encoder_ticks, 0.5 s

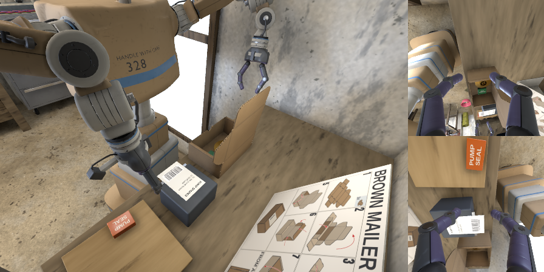R joints 128 52 -125 113 -66 20 -16, 375 -320 954, 4 18 -98, -97 26 0, 57, tips 0 -37 146, 0 36 146. L joints 128 33 -118 101 -60 29 -30, 432 199 1015, 9 -26 -96, 97 -18 14, 52, tips 0 35 146, 0 -34 147. Torso joints 474. Base. Camera 622 -508 1357, -36 67 -65, 85 52 7
3501,2642,620,3332,1298,2280,1869,57,0,-37,146,0,36,146,3500,2424,704,3194,1369,2374,1711,52,0,35,146,0,-34,147,474,0,0,2048

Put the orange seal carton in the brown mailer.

3570,2795,569,3279,1191,2283,1679,57,0,-38,146,0,36,146,3499,2424,703,3192,1369,2374,1710,52,0,35,146,0,-34,147,473,0,0,2048
